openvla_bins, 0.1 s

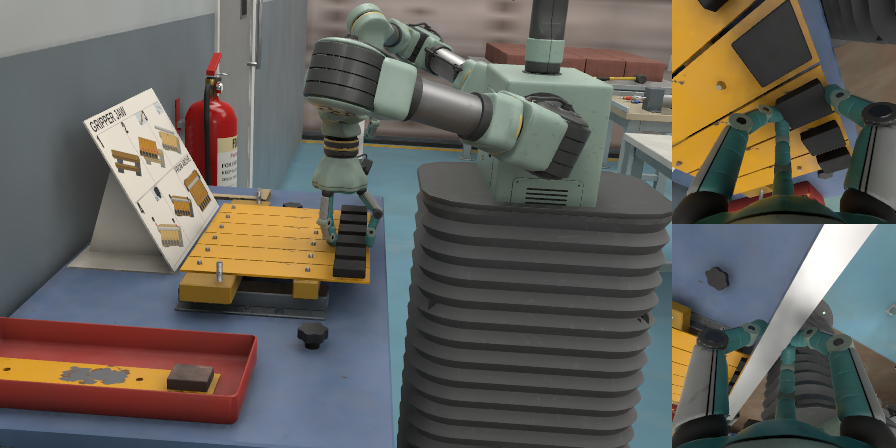R 56 -190 1725, -5 95 30, 100 7 -4, 21, tips 0 -30 147, 9 10 142, -7 10 142. L 2 25 1382, -4 96 28, 100 5 -3, 31, tips 0 56 146, 4 -6 145, -6 -6 145. Base. Camera 516, 5 -95 -30

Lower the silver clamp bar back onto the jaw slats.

128 128 128 128 128 128 10 128 128 128 128 128 128 128 128 128 128 128 128 128 128 128 63 128 128 128 129 128 128 127 128 128 128 128 128
